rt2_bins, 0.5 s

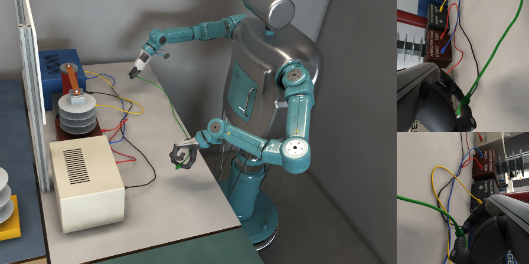R 478 -420 89, 39 -32 -87, 61 79 -2, 3, tips 18 34 106, 18 58 107, 6 45 63. L 491 232 89, 39 33 -86, -58 81 5, 2, tips 18 -34 106, 18 -57 107, 6 -45 63. Base. Camera 1000 1283 1158, -38 -70 -61, -91 39 13

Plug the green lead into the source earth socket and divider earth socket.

0 174 204 140 131 130 202 255 128 128 128 128 128 128 128 128 128 174 137 141 127 132 55 255 128 128 128 128 129 128 128 128 128 128 128 128
